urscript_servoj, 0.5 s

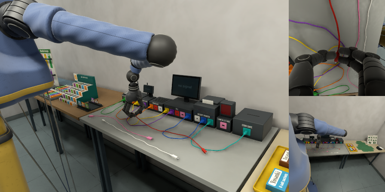R joints 47 66 -71 121 -73 -22 -19, 532 -363 66, 3 11 -99, -91 41 1, 4, tips 0 -13 158, 15 13 158, -15 14 161. Torso joints 883. Base. Camera -368 -1119 570, 77 56 -31, 57 -82 -9
servoj([0.8276, 1.1573, -1.2465, 2.1063, -1.2794, -0.3866, -0.3268])
rq_move(248)
set_thumb([0.000, -0.013, 0.158])
set_index([0.015, 0.013, 0.158])
set_middle([-0.015, 0.014, 0.161])
set_torso([0.883])
set_base([0.000, 0.000, 0.0000])

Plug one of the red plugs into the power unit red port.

servoj([0.8964, 1.0776, -1.2622, 2.0083, -1.3107, -0.4406, 0.3100])
rq_move(255)
set_thumb([0.000, 0.006, 0.145])
set_index([0.015, 0.003, 0.152])
set_middle([-0.015, -0.004, 0.150])
set_base([0.000, 0.000, -0.0004])
